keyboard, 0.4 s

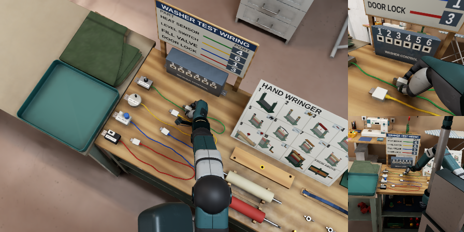R 59 1319 456, -42 85 32, 56 -3 83, 6, tips 15 29 124, 16 57 126, 6 44 71. Base. Camera 1337, 0 95 31, 100 0 0

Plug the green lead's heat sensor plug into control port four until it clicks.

> f1 s1 i9 e3 j3 x6 middle 0 0 -2
